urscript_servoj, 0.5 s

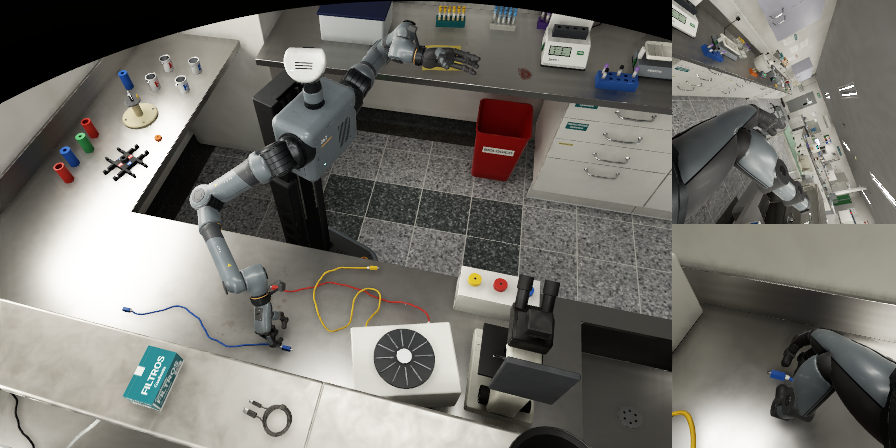R joints -50 46 43 108 -125 49 -117, 323 -604 58, 44 21 -87, 25 -96 -11, 15, tips 17 24 108, 26 68 109, 6 44 75, -13 40 67. L joints -27 70 78 144 -116 63 -32, 414 313 543, 88 -45 17, -48 -85 24, 96, tips 17 13 122, 29 -106 123, 6 -107 125, -18 -107 121. Torso joints 743. Base. Camera 889 -934 1520, -38 44 -82, 81 58 -7
servoj([-0.8772, 0.7990, 0.7570, 1.8789, -2.1855, 0.8565, -2.0428]) # right
rq_move(215) # right
set_thumb([0.017, 0.024, 0.108]) # right
set_index([0.026, 0.068, 0.109]) # right
set_middle([0.006, 0.044, 0.075]) # right
set_ring([-0.013, 0.040, 0.067]) # right
servoj([-0.4710, 1.2168, 1.3622, 2.5092, -2.0319, 1.1000, -0.5573]) # left
rq_move(0) # left
set_thumb([0.017, 0.013, 0.122]) # left
set_index([0.029, -0.106, 0.123]) # left
set_middle([0.006, -0.107, 0.125]) # left
set_ring([-0.018, -0.107, 0.121]) # left
set_torso([0.743])
set_base([0.000, 0.000, 0.0000])

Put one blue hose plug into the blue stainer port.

servoj([-0.8346, 0.8040, 0.6980, 1.8098, -2.2492, 0.7955, -2.0793]) # right
rq_move(214) # right
set_middle([0.006, 0.043, 0.075]) # right
servoj([-0.4717, 1.2141, 1.3625, 2.5105, -2.0317, 1.0991, -0.5585]) # left
set_base([0.000, 0.000, -0.0005])
